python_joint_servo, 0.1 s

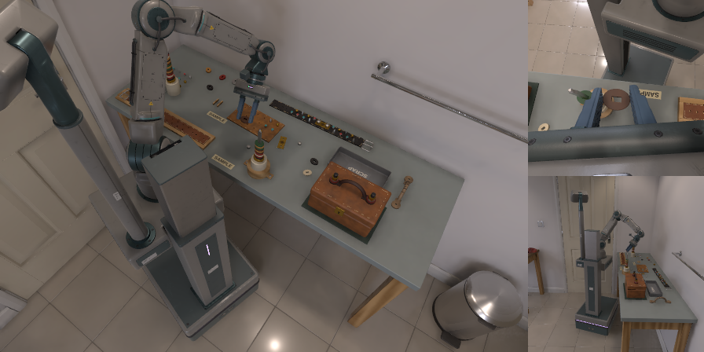R joints 44 31 -56 109 1 83 -41, 18 -339 252, -29 55 -79, 89 46 -1, 34. Torso joints 527. Base. Camera -650 170 1118, 42 -38 -82, -64 -77 3
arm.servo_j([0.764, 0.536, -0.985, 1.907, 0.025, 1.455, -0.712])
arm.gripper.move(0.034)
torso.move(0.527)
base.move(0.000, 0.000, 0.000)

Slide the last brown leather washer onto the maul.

arm.servo_j([0.834, 0.508, -1.012, 1.908, -0.048, 1.434, -0.791])
arm.gripper.move(0.024)
